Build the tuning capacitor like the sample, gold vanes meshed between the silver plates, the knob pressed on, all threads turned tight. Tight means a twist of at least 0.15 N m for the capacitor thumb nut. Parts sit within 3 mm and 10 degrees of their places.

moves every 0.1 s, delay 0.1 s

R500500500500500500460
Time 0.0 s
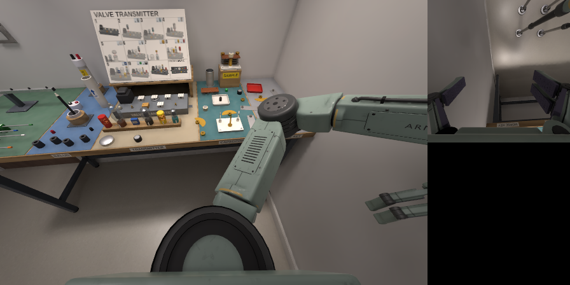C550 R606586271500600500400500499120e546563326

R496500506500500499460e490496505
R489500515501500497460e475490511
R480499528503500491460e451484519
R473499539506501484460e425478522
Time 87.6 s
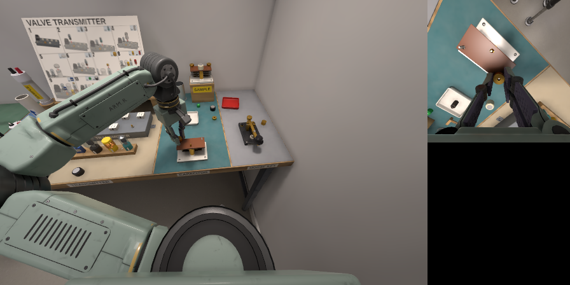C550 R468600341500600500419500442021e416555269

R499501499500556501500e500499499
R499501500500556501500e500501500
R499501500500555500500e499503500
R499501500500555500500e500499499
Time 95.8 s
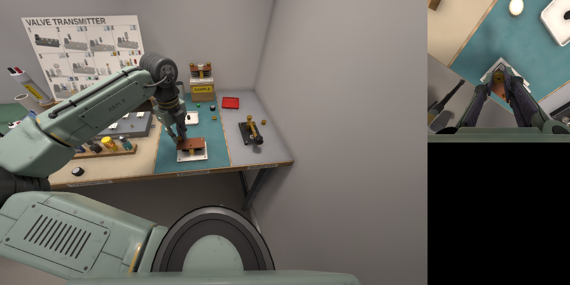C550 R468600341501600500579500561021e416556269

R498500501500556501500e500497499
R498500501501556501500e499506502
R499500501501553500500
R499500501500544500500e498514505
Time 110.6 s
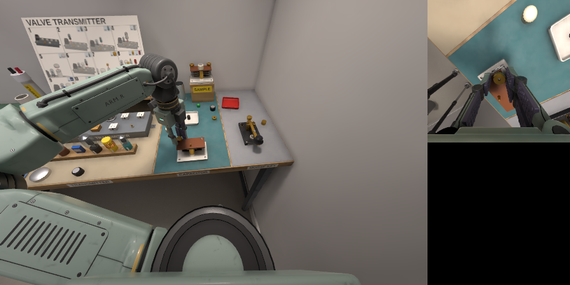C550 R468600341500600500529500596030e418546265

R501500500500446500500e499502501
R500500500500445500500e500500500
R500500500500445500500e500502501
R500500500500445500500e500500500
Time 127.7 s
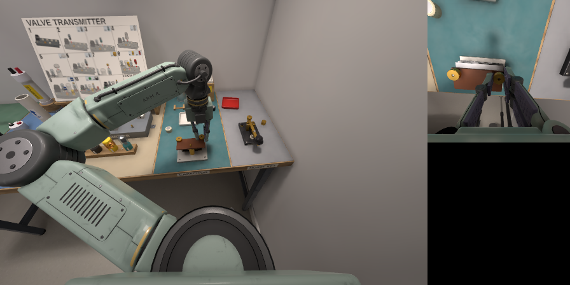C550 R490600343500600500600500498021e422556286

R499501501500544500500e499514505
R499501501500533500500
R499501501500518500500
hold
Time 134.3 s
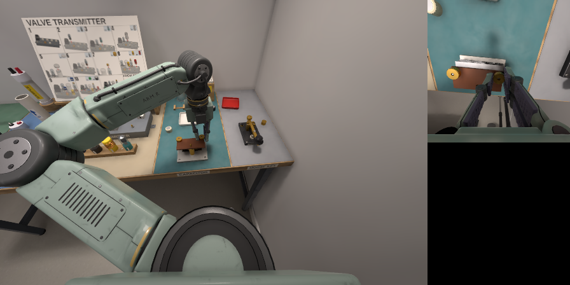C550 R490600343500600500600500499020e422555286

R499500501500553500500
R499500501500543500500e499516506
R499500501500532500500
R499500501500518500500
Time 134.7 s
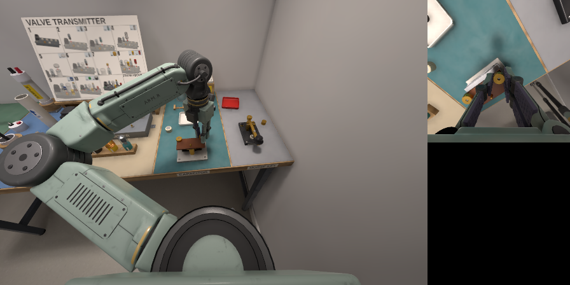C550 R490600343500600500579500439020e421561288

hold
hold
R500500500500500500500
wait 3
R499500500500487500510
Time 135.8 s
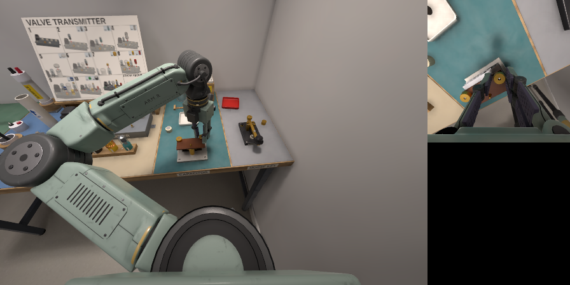C550 R489600344500600500596500473031e422556286

R500500499500445500500e502479491
R500500499500444500500
R500499499500445500500e504477491
R500499500501444500500
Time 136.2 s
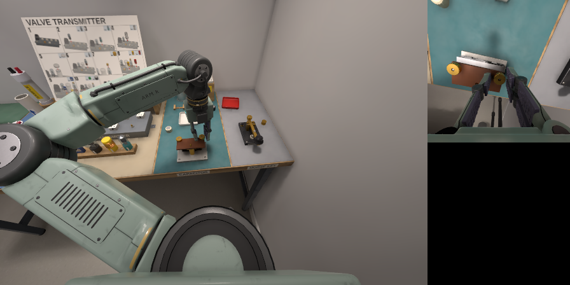C550 R489600343500600500586500551031e423547283

R500500500500445500500e501492496
R500500500500444500500e499504501
R500500501500445500500e499503501
R501500500500445500500e500501501
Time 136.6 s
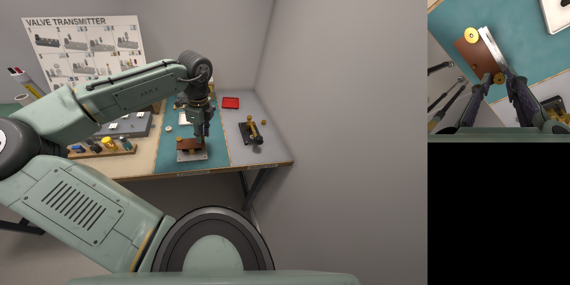C550 R489600343500600500522500598031e423546282

R501500500500444500500e500499500
R500500500500445500500e499501500
R500500500500445500500e500499500
R500500500500445500500e500500500
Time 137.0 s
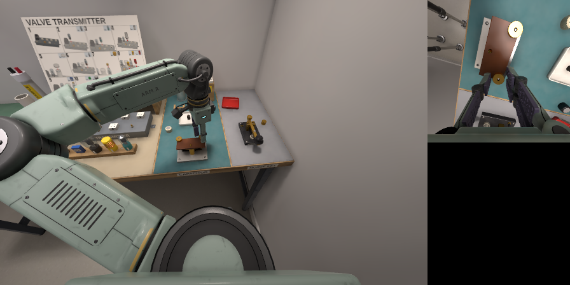C550 R490600343500600500443500582031e423546282

R500500500500445500500e501498500
R500500501500445500500e499501500
R500500501500444500500e500499500
R500500500500445500500e500501500
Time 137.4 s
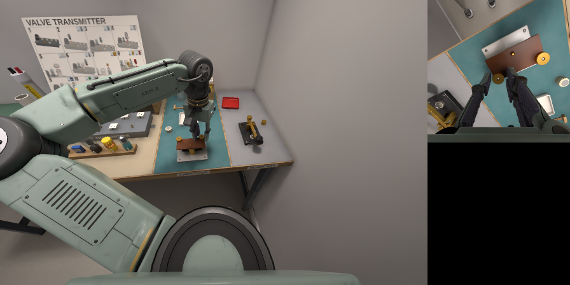C550 R490600343500600500401500515031e424546282

R500500500500443500500e500499499
R500500500500444500500e499501500
R500500500500445500500e500498499
R500500500500445500500e500501500
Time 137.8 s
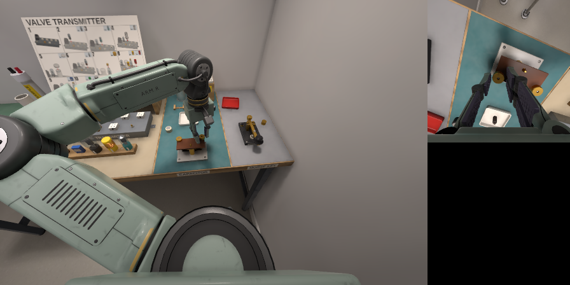C550 R489600344500600500422500438031e424545282

R500500500500445500500e500499499
R500500500500444500500e499501500
R500500500500446500500e499500499
R500500500500456500500
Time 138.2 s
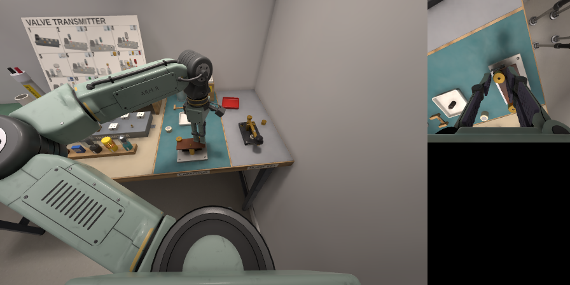C550 R489600343500600499491499400031e423545282

R500500500500470500469
R500500500500494500500
R500500500500518500500
R500500500500538500500
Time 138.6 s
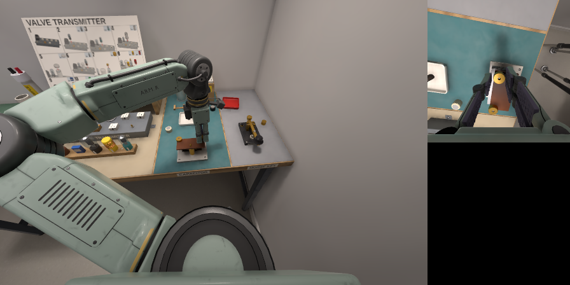C550 R490600343500600499520499402022e424545282

R500500500500550500500e496520508
R500500500500555500500
R500500500500555500500e497519507
R499500500500555500500e498515505
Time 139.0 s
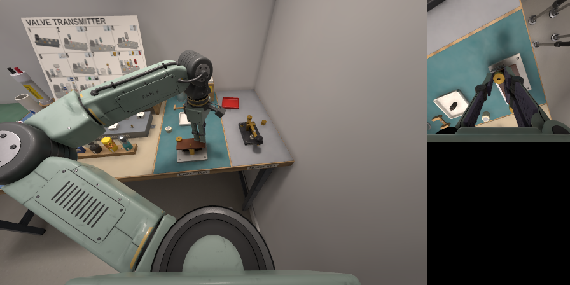C550 R490600343500600500450499413021e422554286

R499500500500555500500e499504501
R499500500500555500500e500501500
R499500500500555500500e500496498
R499500500500555500500e499503500
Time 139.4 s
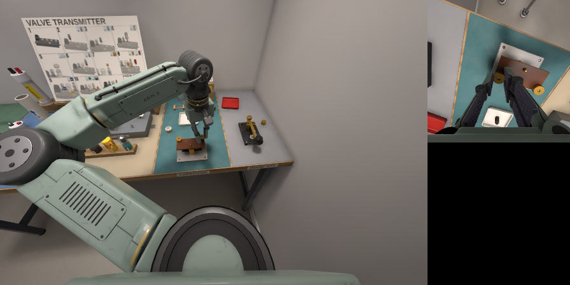C550 R490600344500600500403500477021e422555286

R499500500500556500500e499498498
R499500500500556500500e499501499
R498500500500556500500e499499498
R498500500500556500500e499501498
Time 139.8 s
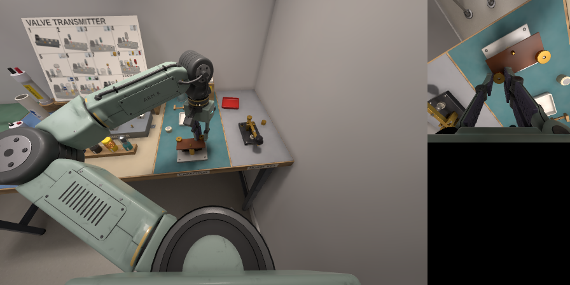C550 R490600343500600500416500555021e422555286

R498500500500556500500e500496497
R498500500500556500500e499499498
R498500500500555500500e499503500
R498500500500556500500e499500498
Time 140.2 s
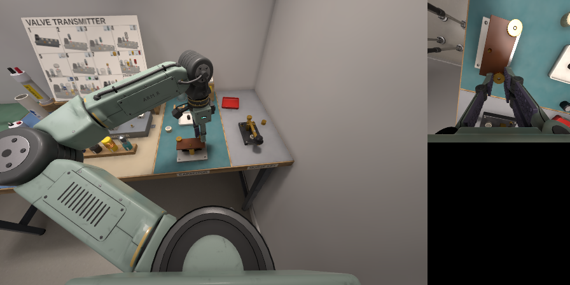C550 R490600343500600500483500599021e422556286

R498500501500555500500e499504500
R498500501500556501500e500499500
R498500501501557501500e499501499
R498500501501556500500e500498498
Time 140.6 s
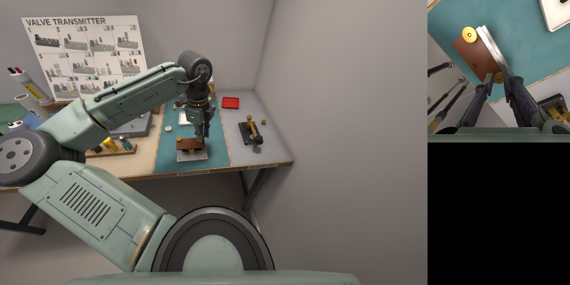C550 R490600343500600500561500579021e422556286

R498500501500554500500e499501499
R498500501500554500500e500497499
R499500501501556500500e500498499
R499500501501556500500e499508502
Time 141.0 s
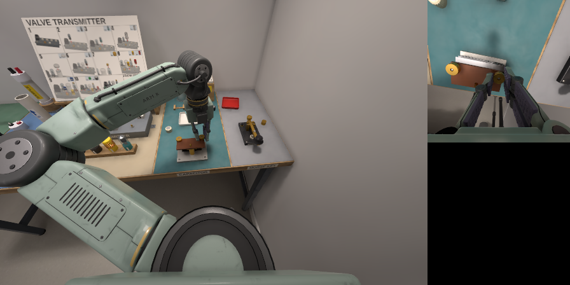C550 R490600343500600500599500510021e422556286

R499500501501553500500e500515506
R499500501500543500500
R499500501500533500500
R499500501500518500500
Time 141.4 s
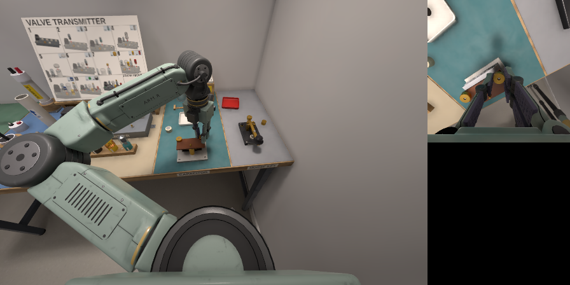C550 R490600343500600500583500444021e421562288

hold
hold
R500500500500500500500
hold
hold
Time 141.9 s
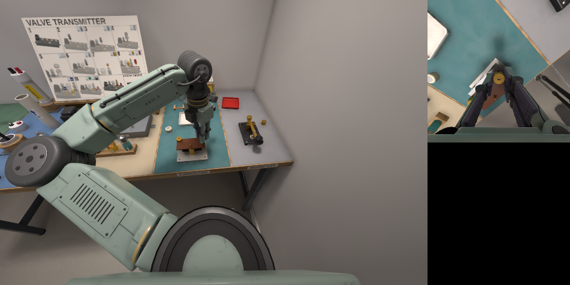C550 R490600343500600500576500435021e422563289

hold
R499500500500488500510
R499500501500475500509
R500500501500461500500e500485494
R500500500500450500500
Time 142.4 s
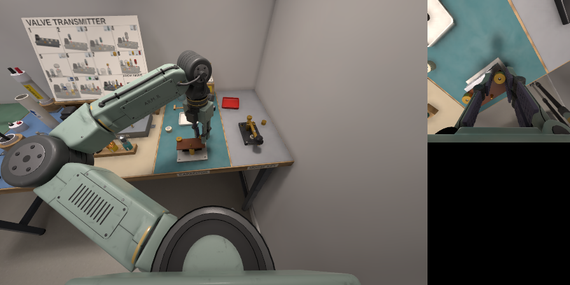C550 R490600344500600500593500463030e422560287

R500500499500445500500e501479491
R500500500500446500500
R500499500500445500500e503477491
R500500500500445500500
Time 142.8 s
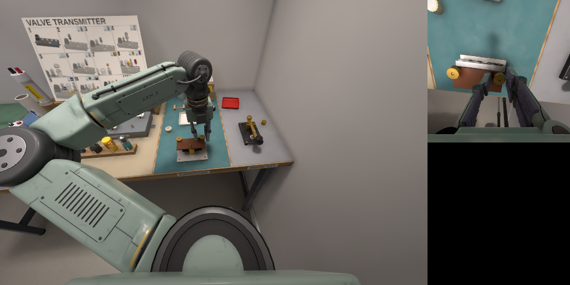C550 R489600343500600500591500542030e422551284

R500500500500444500500
R500500500500444500500e501492496
R500500500500445500500
R500500500500445500500e500500500
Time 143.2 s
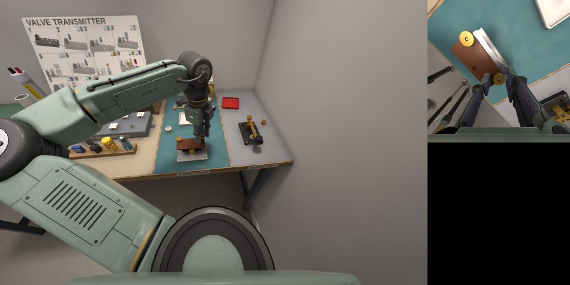C550 R489600343500600500531500595030e424545282

R500499500500445500500e500500500
R500500500500445500500e499503501
R500500500500444500500e500499500
R501500500500444500500e500501501
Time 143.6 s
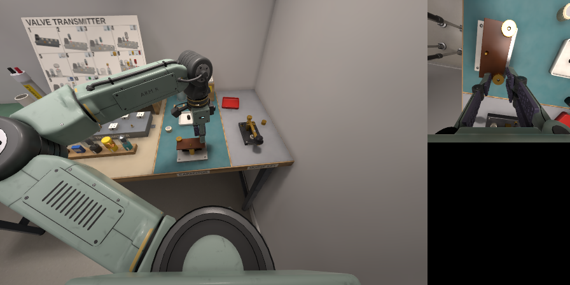C550 R489600343500600500452500588030e423546282

R500500500500445500500e501498500
R500500500500443500500e500501501
R500500500500444500500e500498499
R501500500500444500500e500501501
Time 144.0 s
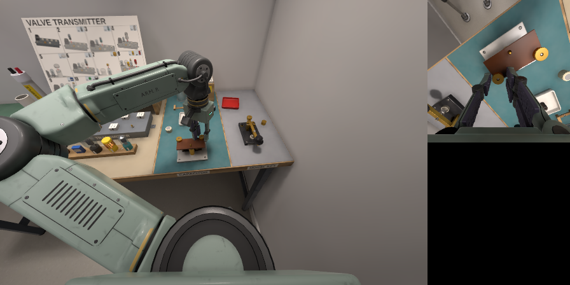C550 R490600343500600500403500525030e423545282

R500500500500445500500e501499500
R500500501500445500500e500502501
R500500501500445500500e500499500
R500500500500445500500e499501500
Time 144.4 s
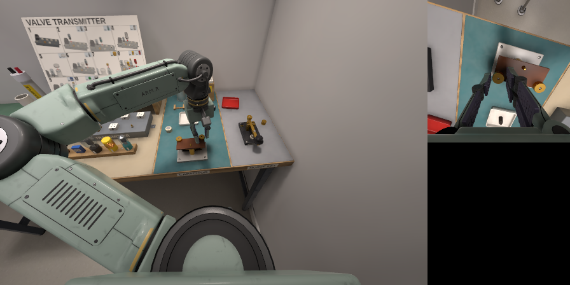C550 R490600344500600500415500447030e424545282

R500500500500444500500e500498499
R500500500500445500500e499501499
R500500500500444500500e500499499
R500500500500447500500e499502500
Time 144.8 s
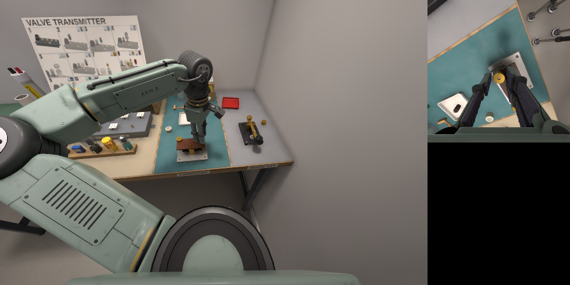C550 R490600344500600500481500402030e424545282

R500500500500455500500
R500500500500469500470
R499500500500494500500
R500500500500518500500
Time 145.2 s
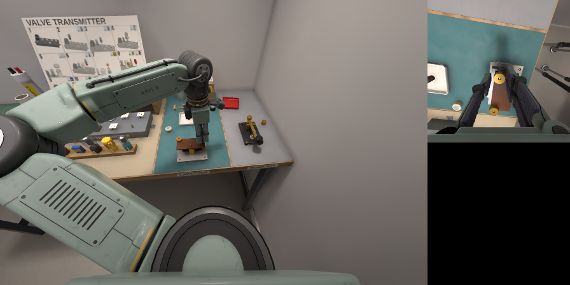C550 R489600344500600500523500403024e424544282

R500500500500537500500
R500500500500549500500
R500500500500556500500e496522508
R500500500500556500500
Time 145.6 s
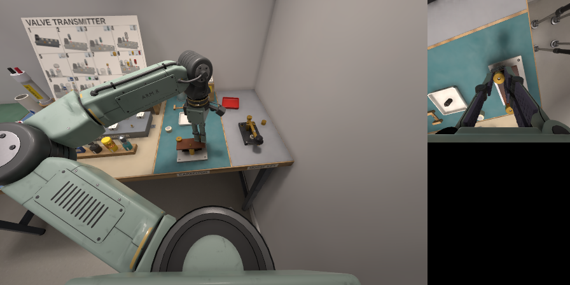C550 R490600343500600500459500409021e422552285

R500500500500555500500e498510503
R500500500500555500500e499502500
R499500500500555500500e500502501
R499500500500556500500e500499499
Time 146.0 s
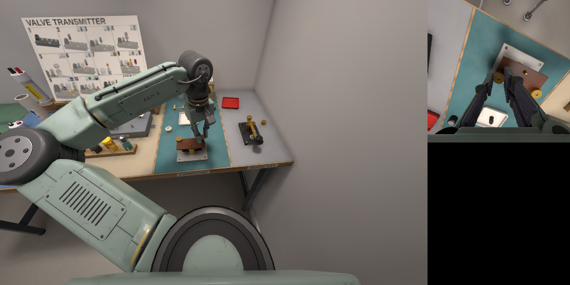C550 R490600344500600500406500467021e422556286

R499500499500556500500e500499499
R499500499500556500500e500495497
R499500499500556500500e499503500
R498500500500555500500e499499498
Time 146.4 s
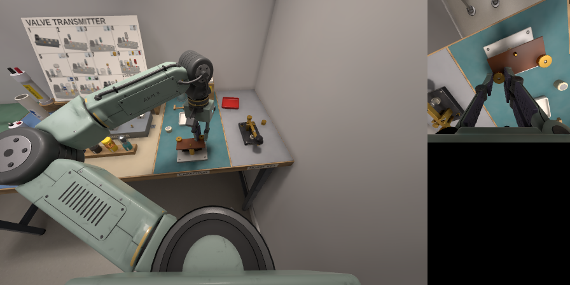C550 R490600343500600500411500546021e422555286

R498500500500556500500e499502499
R498500500500555500500e499500498
R498500500500556500500e499501499
R498500500500554500500e499503500
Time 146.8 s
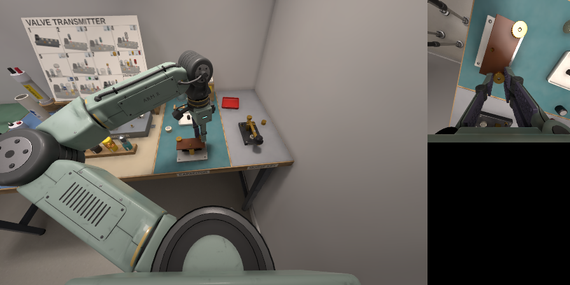C550 R490600343500600500474500597021e422556286

R498500500500555501500e500498499
R498500501501556501500e500499499
R498500501501556500500e500496497
R498500501500555500500e499503500
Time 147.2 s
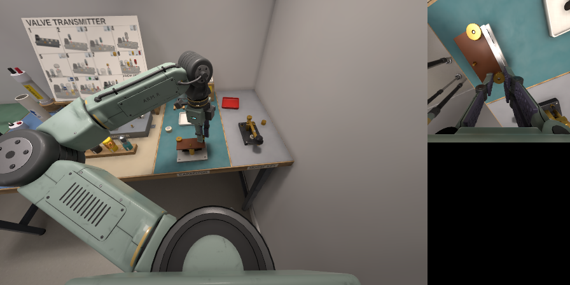C550 R490600343500600500552500585021e422555286

R498500501501556500500e500498498
R498500501501556500500e500501500
R498500501501555500500e500499499
R499500501501555500500e500501500
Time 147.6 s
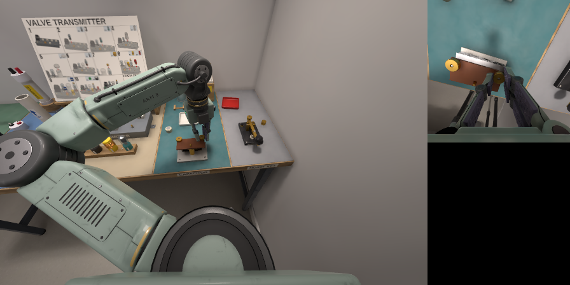C550 R490601343501600500598499519021e421556286

R499500501501555500500e500508503
R499500501501554500500
R499500501501544500500e500515506
R499500501500532500500
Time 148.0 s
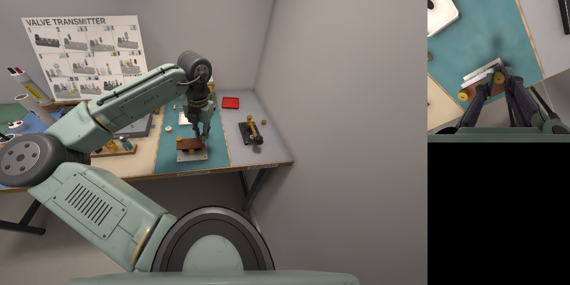C550 R490600343500600500585499448021e421561288

R499500501500517500500
hold
hold
R500500500500500500500
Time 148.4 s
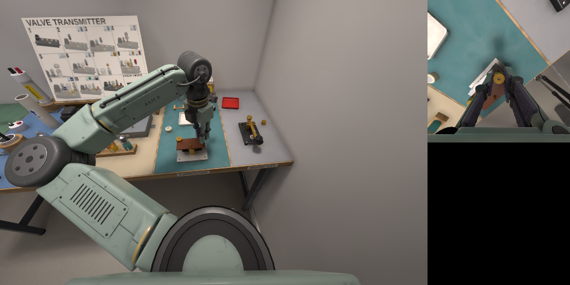C550 R490601343500600500576499435021e421563288

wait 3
R499500500500488500510
R499500501500475500509
R500500501500462500500e500485494
R500500500500451500500
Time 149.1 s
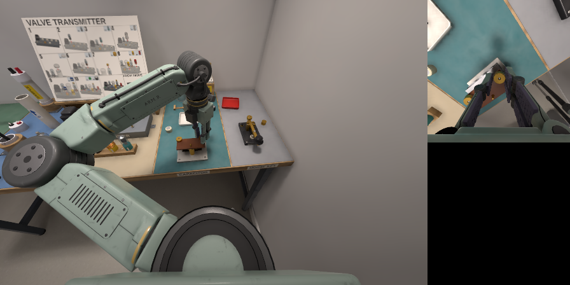C550 R489601344501600500589499455030e421560287

R500500499500446500500e501479491
R500500500500446500500
R500500500500446500500e503478492
R500500500500445500500
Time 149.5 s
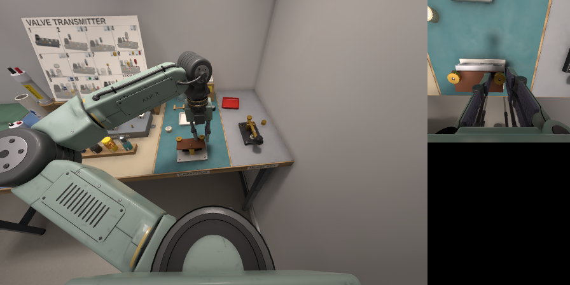C550 R489601344500600500595500532030e422551284

R500499500500446500500e505476491
R500500500500445500500e502490496
R500500500500445500500
R500500500500445500500e499503501
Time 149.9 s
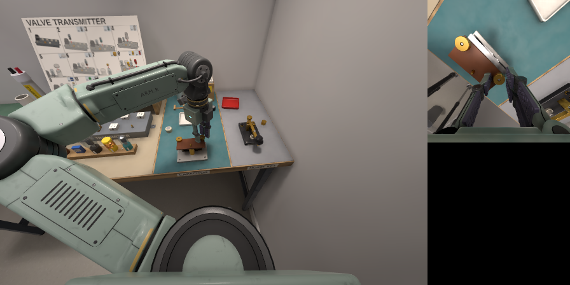C550 R489601343500600500542500591030e423545282

R500499500500446500500
R501500500500445500500e499503501
R500500500500445500500
R500501500500444500500e499503501
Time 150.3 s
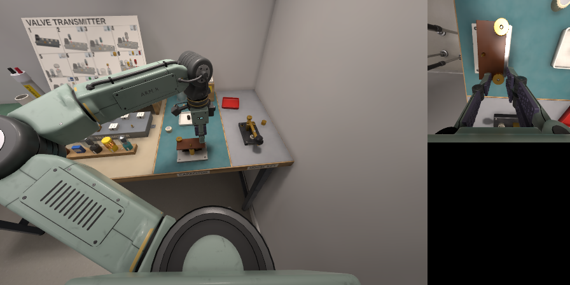C550 R490601343500600500464500593030e424545282

R500500500500446500500
R501500500500445500500e499504502
R500499500500444500500
R500500500500445500500e499503501
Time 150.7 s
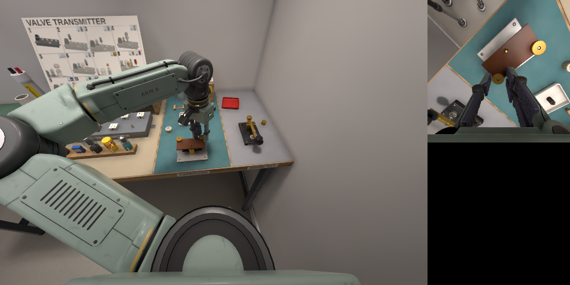C550 R490601343500600500408500539030e424545282

R499500500500445500500
R500501500500444500500e499503501
R500500501500444500500
R500500501500444500500e499504501
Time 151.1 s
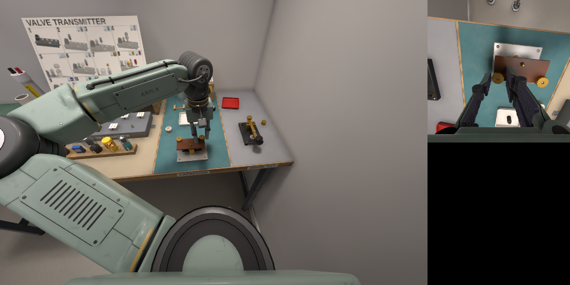C550 R490601343500600500409500459030e424545282

R500500500500446500500e499504501
R500500500500447500500e498507502
R500499500500456500500
R500500500500470500470
